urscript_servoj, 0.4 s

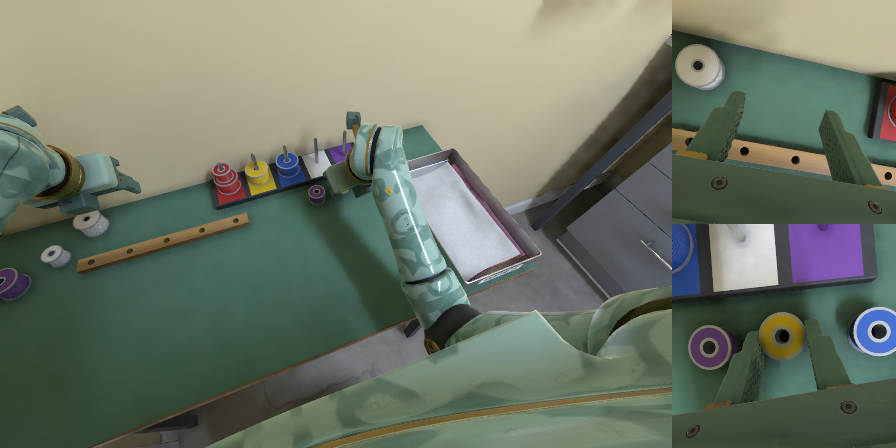R joints 22 -4 -5 108 142 111 141, 536 -185 27, 50 6 -87, 13 -99 1, 35. L joints 51 35 -39 105 71 -111 76, 584 228 119, 50 -1 -87, 0 -100 1, 63. Torso joints 302. Base. Head -20 57. Camera 146 -24 523, 51 -19 -84, -35 -94 0
servoj([0.3769, -0.0687, -0.0863, 1.8833, 2.4788, 1.9407, 2.4601]) # right
rq_move(175) # right
servoj([0.8904, 0.6053, -0.6838, 1.8267, 1.2360, -1.9339, 1.3322]) # left
rq_move(109) # left
set_torso([0.302])
set_base([0.000, 0.000, 0.0000])
set_head([-0.3533, 1.0006])

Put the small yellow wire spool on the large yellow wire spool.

servoj([0.4517, -0.0156, -0.1373, 1.9282, 2.4390, 2.1106, 2.4282]) # right
rq_move(198) # right
servoj([0.8893, 0.6054, -0.6840, 1.8260, 1.2346, -1.9319, 1.3308]) # left
set_head([-0.3543, 1.0006])
